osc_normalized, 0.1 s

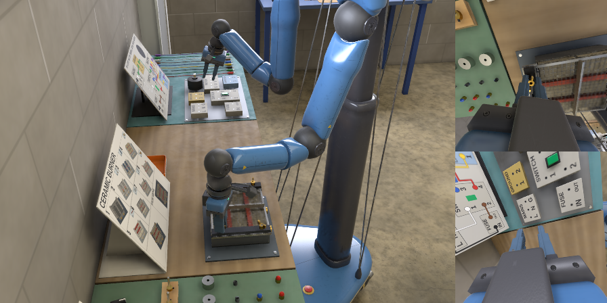R 271 -487 1024, 18 -24 -95, -87 41 -27, 29. L 514 303 927, 0 0 -100, -61 -79 0, 13. Base. Camera 826 1230 1841, -29 -78 -56, -93 36 -2

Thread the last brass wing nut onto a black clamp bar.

[0.000, 0.000, 0.000, 0.000, 0.000, 0.000, 0.38, 0.000, 0.000, 0.000, 0.000, 0.000, -0.101, 0.15, 0.000, 0.000, 0.000]
